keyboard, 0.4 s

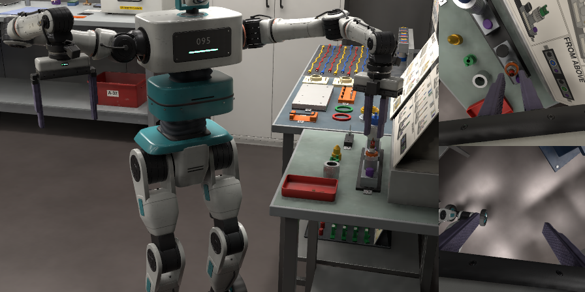R -401 525 1524, 0 100 0, -89 0 -45, 128. L 440 616 1650, 0 100 -1, 80 0 -59, 28. Base. Camera 771, 0 37 93, 100 1 0

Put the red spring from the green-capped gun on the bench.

L> f21
